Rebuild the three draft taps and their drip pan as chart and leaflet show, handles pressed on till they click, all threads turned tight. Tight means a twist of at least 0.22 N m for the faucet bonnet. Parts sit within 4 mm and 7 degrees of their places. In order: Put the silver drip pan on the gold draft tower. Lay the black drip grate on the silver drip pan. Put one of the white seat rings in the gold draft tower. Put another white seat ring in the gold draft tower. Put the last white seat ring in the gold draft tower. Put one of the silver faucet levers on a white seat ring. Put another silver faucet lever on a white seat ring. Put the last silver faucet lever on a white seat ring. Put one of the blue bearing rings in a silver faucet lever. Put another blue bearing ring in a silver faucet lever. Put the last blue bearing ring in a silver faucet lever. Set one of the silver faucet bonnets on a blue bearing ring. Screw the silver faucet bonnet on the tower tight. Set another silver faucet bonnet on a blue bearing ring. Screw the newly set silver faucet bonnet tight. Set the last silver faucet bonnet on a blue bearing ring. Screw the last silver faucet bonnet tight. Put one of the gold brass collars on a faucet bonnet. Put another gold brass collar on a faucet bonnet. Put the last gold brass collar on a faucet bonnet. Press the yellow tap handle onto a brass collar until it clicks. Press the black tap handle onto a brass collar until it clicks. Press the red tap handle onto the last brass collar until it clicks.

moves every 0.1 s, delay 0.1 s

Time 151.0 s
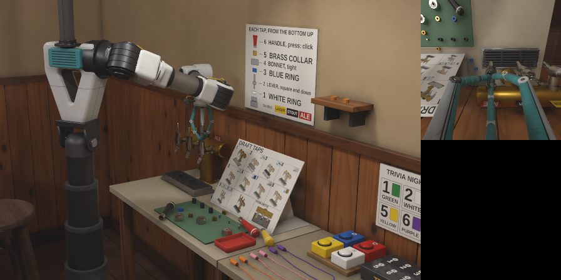C515 R488662861498600498496501600001t500494698i507504699m494504699e503597771

Rt500498501i501500500m499500500
Rt500497500i502500500m498501500
Rt500497500i502501500m498501500
Rt500497500i502501500m498501500
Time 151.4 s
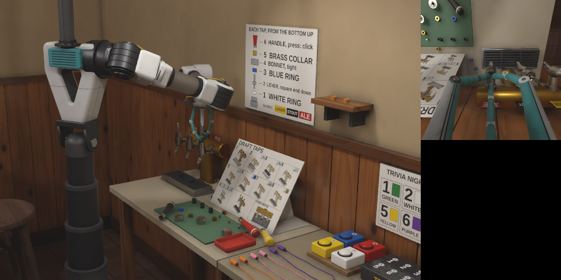C515 R488662860498600498496501600007t500490699i510505700m492505700e503597771

Rt500495500i504503500m494503500
Rt500495501m494503500
Ri503502500
hold
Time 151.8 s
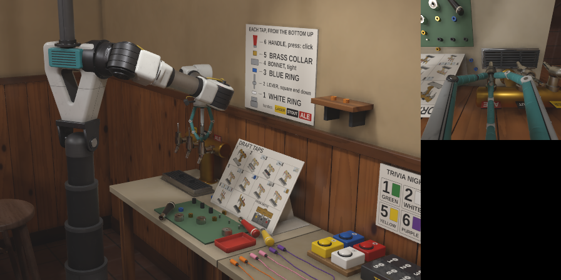C515 R488662860498600498496501600017t500485699i513508700m487508700e503597771

R499495499t500499500
R499480499
R499466497500501500500t500498500i502501500m498501500
R499474483500505500500t500495500i504503500m496503500
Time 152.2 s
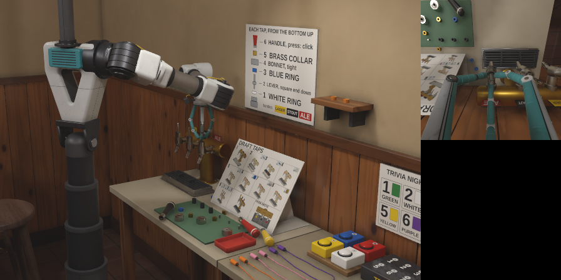C515 R488659860498600498496501600020t500484700i514508700m486508700e503596771

R499495467500510500500e514498470
R500519453500514500500
R501531448500515499500i501500500
R500539446500516500500
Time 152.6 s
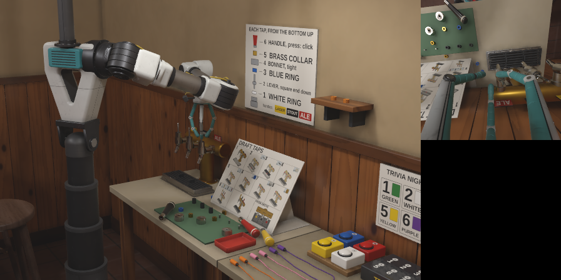C515 R489658849498600499508501600029t500479700i518511700m482511700e507595763

R498541446500516500500
R495541447500517500500
R491541448500517500500
R486542449500517500500
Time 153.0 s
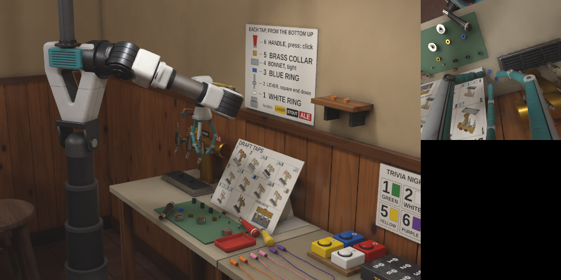C515 R488673831499600500528501596029t500479700i518511700m482511700e510599744

R481542451500517499500
R475542453500516499500
R470541455500516500500
R467541456500516500500
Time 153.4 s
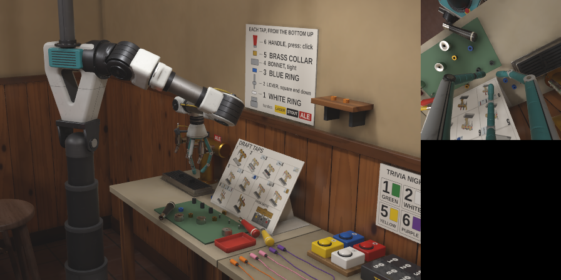C515 R482688814500600500546500589029t500479700i518511700m482511700e510602730

R466540457500516500500e493509472
R465541456500516499500e492510474
R467538459500516500500
R476526471500511500500
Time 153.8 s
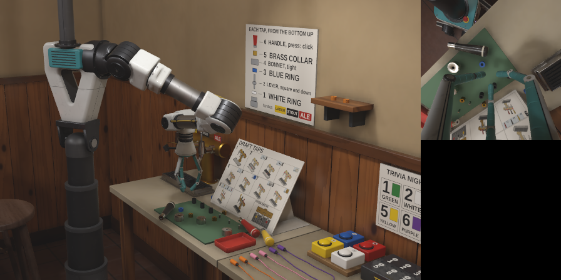C515 R471702800500600500562500578029t500479700i518510700m482511700e507606720

R487513485
hold
hold
hold
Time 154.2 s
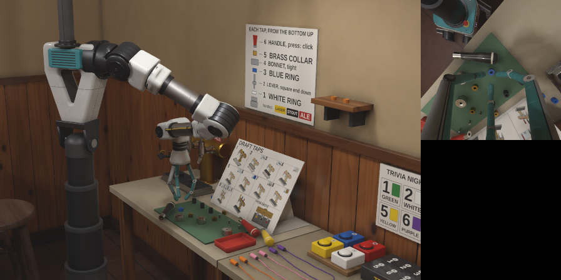C515 R466707794500600500568500573029t500479700i518510700m482511700e505609716

hold
R499516500
R499532501
R499536501
R500528500
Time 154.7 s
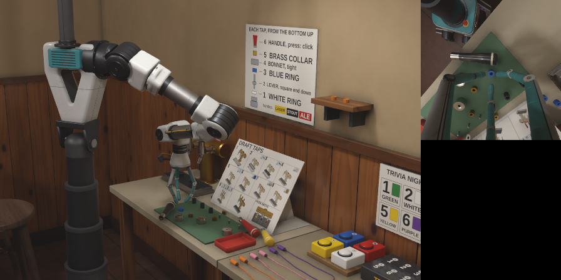C515 R466712794500600500568501573029t500479700i518510700m482511700e504611716

R499516500
hold
hold
Rt500503500i497498500m503498500
